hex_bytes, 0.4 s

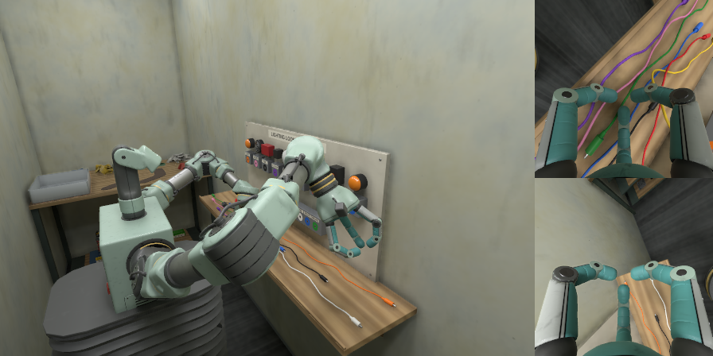R 197 356 565, 50 81 -30, -69 59 42, 23, tips 0 -19 133, 17 9 133, -17 9 132. L -139 618 1225, -20 81 55, -28 -59 76, 21, tips 0 19 133, 16 -9 133, -16 -9 133. Base. Camera 640, -1 31 95, 100 4 0

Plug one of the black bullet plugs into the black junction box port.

800800800800800800D6D800800800800800800800800800567810832800800800D94800800800800800800800800800800800800
